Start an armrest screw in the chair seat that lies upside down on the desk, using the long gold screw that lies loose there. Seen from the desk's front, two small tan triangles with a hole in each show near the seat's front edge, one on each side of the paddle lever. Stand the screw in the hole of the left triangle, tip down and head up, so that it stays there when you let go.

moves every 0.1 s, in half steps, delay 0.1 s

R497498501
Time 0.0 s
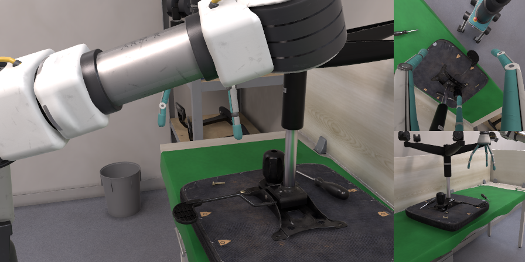C519 R505564465500600500453500588175t500404700i583548700m417548700e525506378

B499502500
B498507498
B496515496
B493523495
B490531494
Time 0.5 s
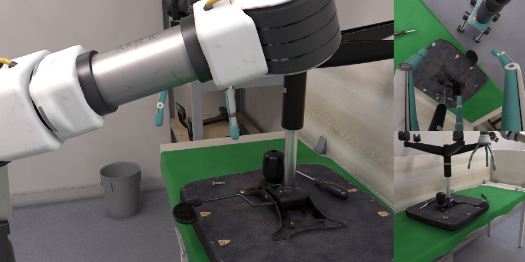C519 R502564467499600500454499589175t500404700i583548700m417548700e520506382

B488538492
B487543490
B485548489
B484553488
B482557487
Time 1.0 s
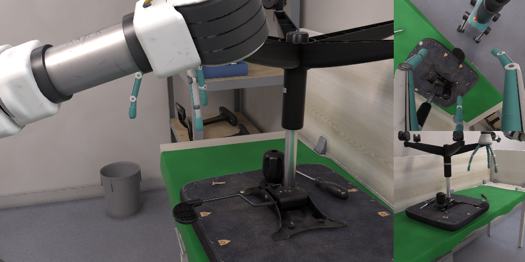C519 R485564483499600500457500590175t500404700i583548700m417548700e501506396

B481561486
B480564486
B480567485
B480568485
B480568485
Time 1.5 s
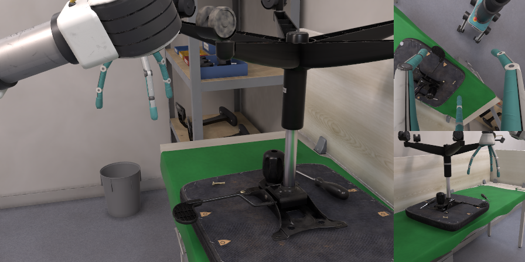C519 R462564505500600500462500593175t500404700i583548700m417548700e473506416

B479567485
B480566485
B481564486
B482561486
B482558487
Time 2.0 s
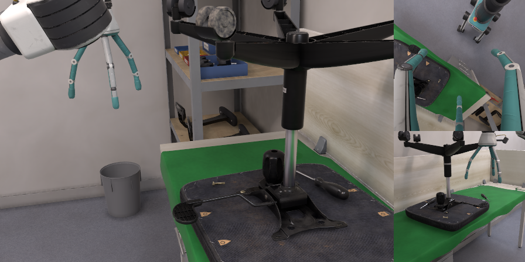C519 R441564528500600500468500595175t500404700i583548700m417548700e447507438

B484553488
B485548490
B487542491
B489535492
B491528493
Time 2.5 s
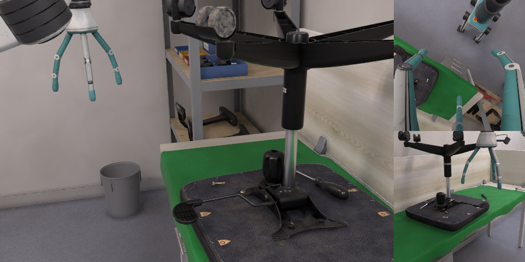C519 R426564545500600500471500596175t500404700i583548700m417548700e429507454

B493521495
B496514497
B498507499
hold
hold
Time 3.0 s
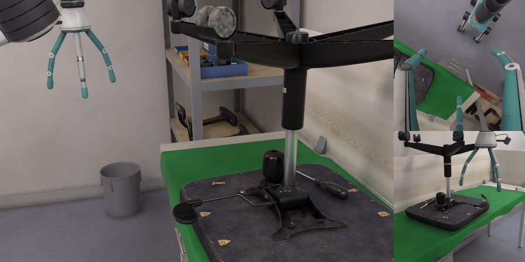C519 R422564550500600500472500596175t500404700i583548700m417548700e424507459

hold
hold
hold
hold
hold
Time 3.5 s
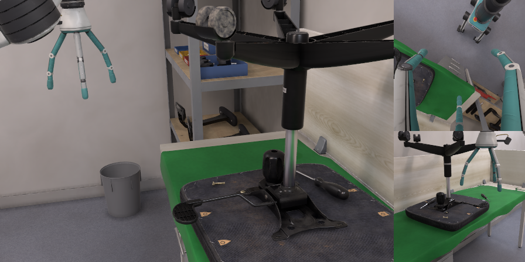C519 R423564549499600500472500596175t500404700i583548700m417548700e424507460

hold
hold
R499518502500504500500t500501500i499500500m501500500
R504540501500508500500t500507500i494497500m506497500
R511568500500516500500t500512500i490494500m510494500
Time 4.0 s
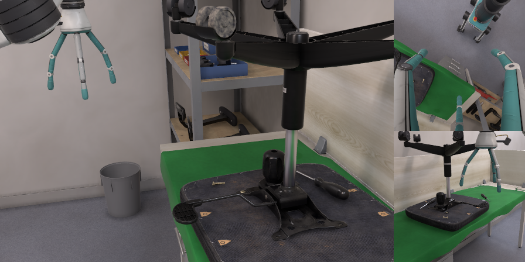C519 R423567550499600500474500597174t500407700i581547700m419547700e424508460

R518586498500520500500t500511500i490494500m509494500
R525604497501526498500t500511500i491494500m509494500
R534614496501530498500t500511500i491494500m510495500e506560483
R545618496501536498500t500511500i491495500m509495500e506562485
R553616495501538498500t500511500i490495500m509495500e504558489
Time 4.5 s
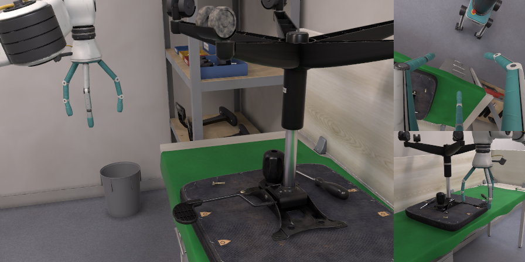C519 R429589549500600500493500600134t500427700i564536700m436537700e426519457

R565610493501540498500t500511500i490495500m509494500
R576604491501542498500t500511500i490495500m509494500
R586594488501546498500t500511500i490494500m510495500
R597586488501548498500t500511500i490494500m510495500
R606574487501550498500t500511500i490494500m510495500
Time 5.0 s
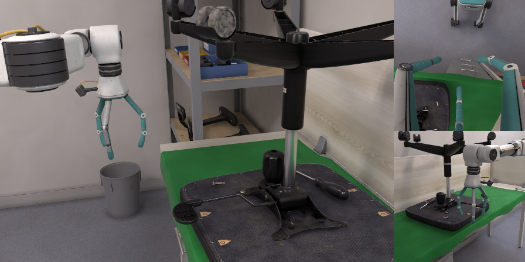C519 R446611547500600500526500597097t500446700i547528700m452528700e427531457

R610562487501550496500t500512500i490494500m510494500
R616552487501552496500t500512500i490494500m510494500e507526522
R619542486500552496500t500512500i490494500m510494500e508520529
R623534485501554496500t500512500i489494500m510494500e510518536
R626526484501556496500t500513500i489494500m511494500e511518545
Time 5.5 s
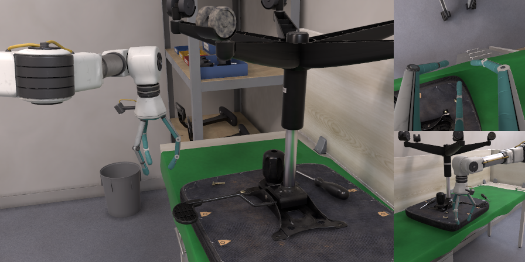C519 R472623544501600500560499580059t500466700i531518700m468519700e429537463

R626520484501562496500t500513500i489494500m511494500
R623514485501564496500t500512500i489493500m511493500
R608510488501564496500t500506500i495497500m510494500
R590506489501560496500t500503500i495497500m505497500
R563502492501550498500t500503499i496497499m503498499
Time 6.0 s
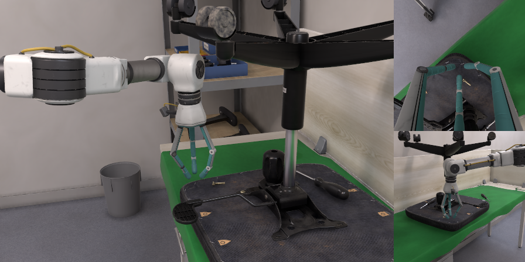C519 R498627541502600501589498545026t500482700i518510700m484509700e431541475

R543502493501540498500t500501500i498498500m501499500
R527502497501526498500
R518502498501516496500t500499500
hold
hold
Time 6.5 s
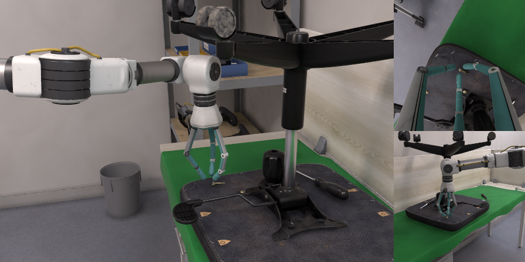C519 R505628540503600501597497526023t500483699i516508700m485509700e431542481

hold
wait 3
R495494502
hold
hold
hold
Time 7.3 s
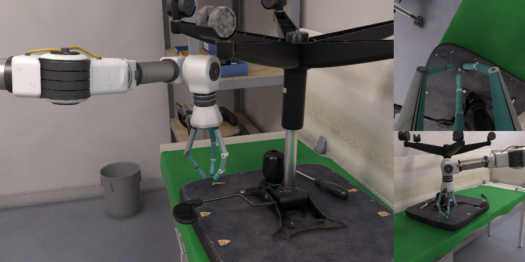C519 R505627540503600501597496526023t500483699i516508700m485509700e431542480

hold
R498498499
R500500500
R503504499498498499500
R503506499
R503506497498496499500
R503506497500496500500
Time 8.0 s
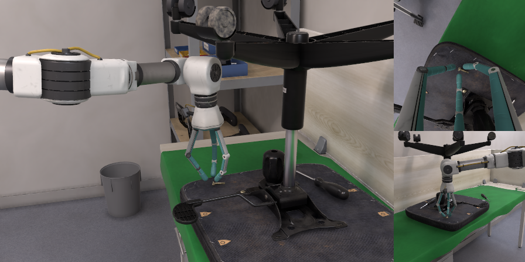C519 R506629539503600500596497527023t500483699i516508700m485509700e431543481

R503506497500496500500
R505506498
R503506499500498500500
R500506500
R498508499e501502509
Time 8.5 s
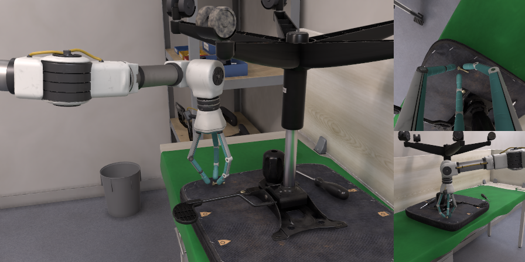C519 R507631538503600501596497529023t500483699i516508700m485509700e431544483

R497508501
R497508501
R497506501
R496506500
R496504500
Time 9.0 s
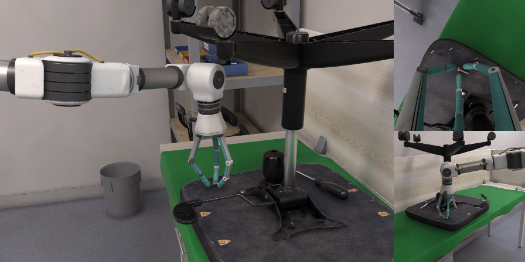C519 R507633538503600501596497529023t500483699i516508700m485509700e431544483

R496504500
R497506501
R497498501
hold
Ri499501500
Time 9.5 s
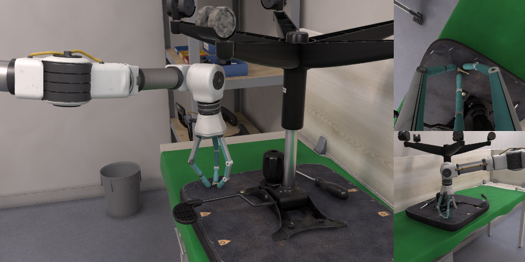C519 R507633538503600501596497529022t500483699i516508700m485508700e431544483

Rt500499501
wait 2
Rt500504500i496497500m504498500
Rt500505500m505498500
Rt500506500i495497500m505497500
R497498501t500505500i496497500m505497500
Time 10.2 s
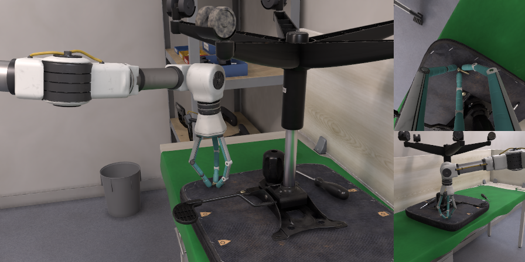C519 R507633538503600501596497529012t500487700i511507700m489506700e431544483

Rt500505499i494496498m506496498
Rt500511496i486492494m514492494
Rt500515494i481489491m519489491
Ri483490493m517491493
Rm517491492
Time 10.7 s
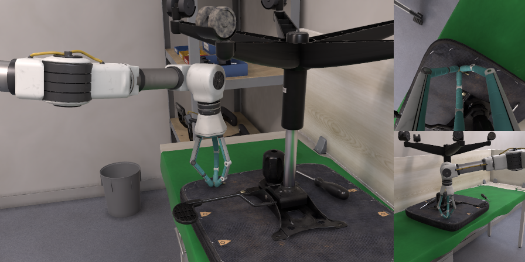C519 R507633539503600501596497529003t500492699i507504699m493504699e431544483

hold
hold
R496492500499490497500
R496484500499480497500
R494476500498466495500
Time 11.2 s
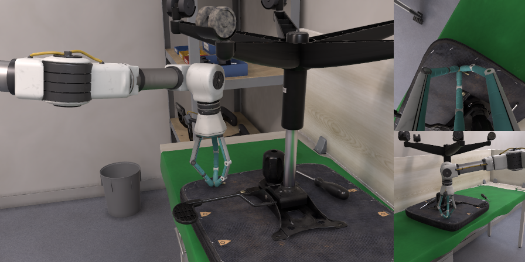C519 R507632538504600500594496533003t500492698i507504699m493504699e431544482

R492470499498456495500
R490470498497444492500
R488470493495434490500
R484472492494428487500t500512496m516490493e496482454
R482474491492426486500e495482453
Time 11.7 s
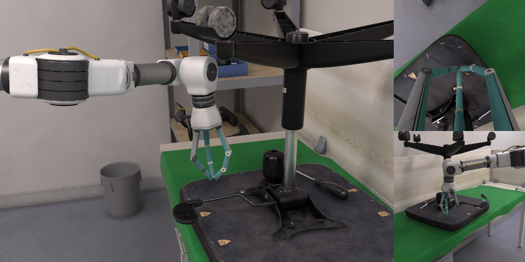C519 R506627537510599501572492569003t500492698i507504699m493504699e431541475

R481476493492428486500e494484455
R479480492491428486500m516491493e495488457
R478484490489428485500
R479486488486428482500t500511496i485491493m515492494
R477486487484428481500m514492494
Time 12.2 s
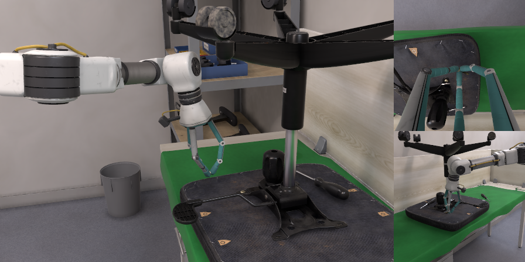C519 R503623535521598501525493597003t500492699i507504699m493504699e429538464

R476488489482430480500i486492493
R476490489480430479500e486490454
R477492487479432477500e484490453
R475492486478434474500t500512496i485491493m516491493e484490453
R476494484474436473500i484490493m517490493
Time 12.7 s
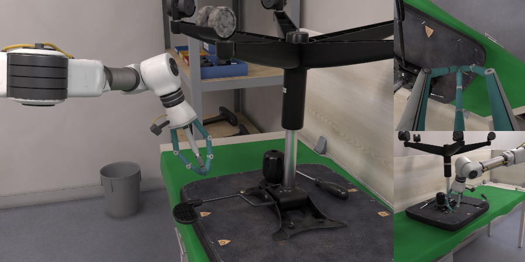C519 R499621532536593502474508596003t500492699i506504699m493504699e426535454

R474496484473436470500
R476498484469438469500
R475498482468442466500i485491493m515491493
R475500482465444463500
R476502480464448460500t500510496i486492494m514492494
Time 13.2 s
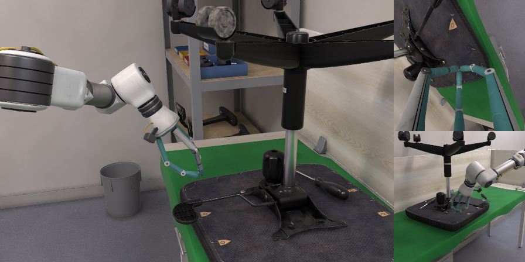C519 R496620528556583503440538571003t500492699i507504699m493504699e422536444

R478504479460450459500i487492494m513492494
R480506475459456456500e484516470
R483506472458460452500i486491494m514492494e484526475
R484508468460464448500t500512496i485491493m516491493e477552470
R488512465459468446500i484490493e472574468
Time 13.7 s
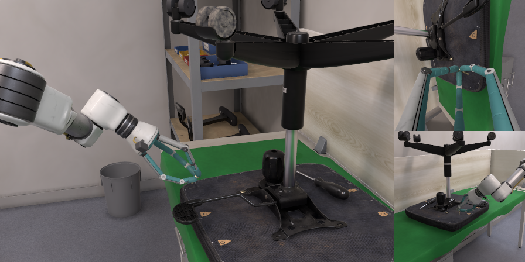C519 R494620522579561503442574533003t500492698i507504699m493504699e419541438

R493516457458474443500e470580471
R498516450461480440500i484491493e467582474
R503518441466486444500i485491493m515491493e464572471
R508520435473490453500e466556472
R514516435484494468500e467534468
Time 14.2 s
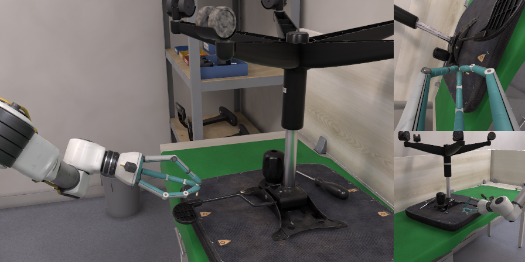C519 R496623511596526503474596502003t500492699i507504699m493504699e412557433

R517512440t500511496m514491493e465520463
R513506454i486491494e471508465
R509502465
R505500481i485491493m515491493
Rt500512496m516491493
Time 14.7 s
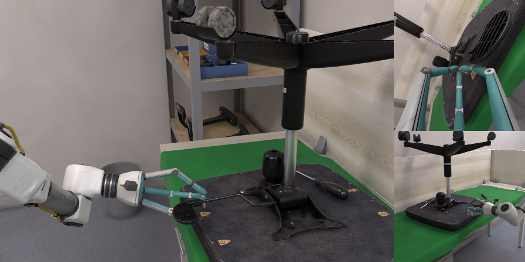C519 R499624501598520504480598499003t500492699i507504699m493504699e407559427

Ri484490493
hold
R497496501498500499500
Rt500511496i485491493m515491493
hold
hold
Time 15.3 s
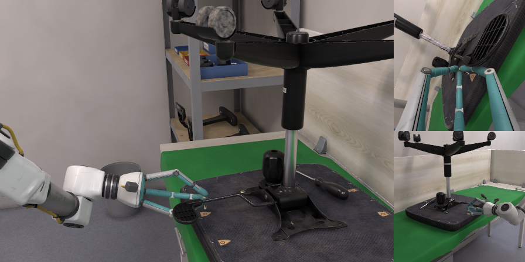C519 R499624500598519504481598499003t500492699i507504699m493504699e407559427

R497500503
R497502503
R495506502
R495508502
R496508500
R496508500
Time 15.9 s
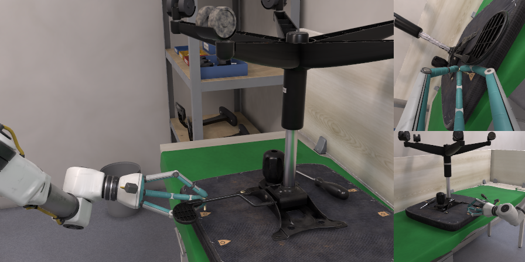C519 R499626500598519504481598499003t500492699i507504699m493504699e407560427

R496508500
R497506501
R501504503
R503502503
R502502505
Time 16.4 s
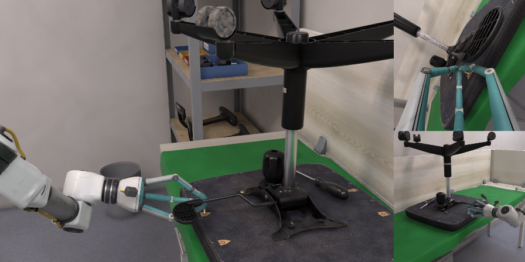C519 R499628500598519504481598499003t500492699i507504699m493504699e407561428

R499502504
R497504501
R496504500
R497504501
R497504501
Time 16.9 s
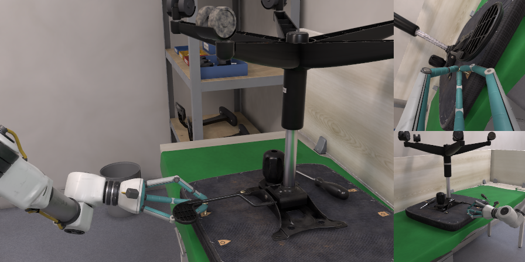C519 R499629501598519504481598499003t500492699i507504699m493504699e408562428

R497504501
R497506501
R497508501t500513496i483491493m516491493
R497498501t500515495i482491492m517490492
R497496501t500516494
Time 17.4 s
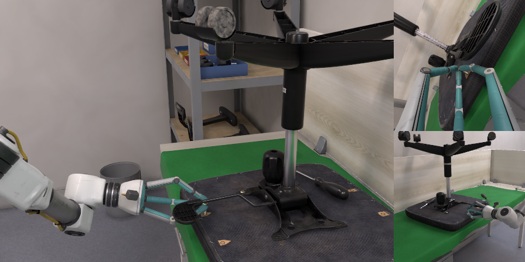C519 R499630501598519504481598499003t500490699i506502698m493502699e408562429

hold
hold
hold
hold
Rt500515495i483491493
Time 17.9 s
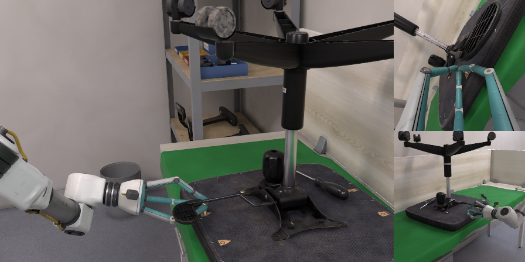C519 R499629501598519504481598499003t500491699i506503698m493502699e407562429

Rt500507498i492496497m508496497
Rt500499500i500500499m500500501
Ri501500500m499500500
Rt500499500i501501500m499501500
Rt500499499i501501500m498501499
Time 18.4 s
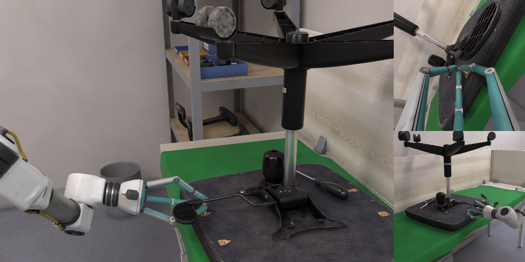C519 R499630501598519504481598499007t500488699i508503699m492503699e407562429

Rt500497500i502502500m497502500
Rt500493500i506505500m494505500
hold
Rt500498500i505503500m496503500
hold
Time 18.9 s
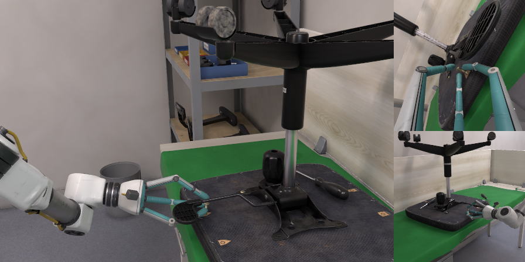C519 R499630501598519504481598499022t500481699i515508699m485508699e407562429

hold
Rm500501500
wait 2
R491496501
R484494502
R471490504
R459486508
R444478517501500503500
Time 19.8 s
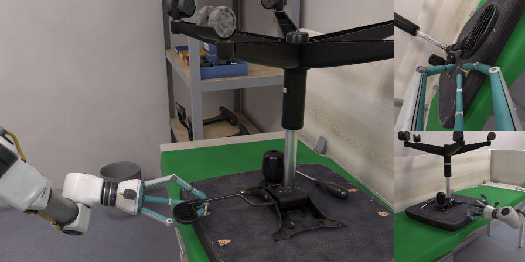C519 R496629501598519504481598499023t500482699i516509699m485509699e407562427

R431464529500500506500
R429450541499500515500
R435436552500500523500e505472493
R445434554500500523500e510468497
R455436549499500519500
